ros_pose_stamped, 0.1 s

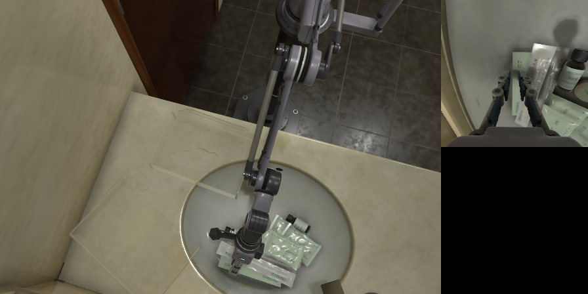R 745 -5 711, 51 -6 -86, -86 3 -51, 17. Camera 695 -62 1712, -27 -8 -96, -27 96 0
pose: {position: {x: 0.7451, y: -0.0046, z: 0.7110}, orientation: {x: -0.667, y: 0.696, z: -0.204, w: 0.170}}
gripper: {position: 0.0165}

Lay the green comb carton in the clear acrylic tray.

pose: {position: {x: 0.7429, y: -0.0042, z: 0.7060}, orientation: {x: -0.667, y: 0.696, z: -0.204, w: 0.170}}
gripper: {position: 0.0316}
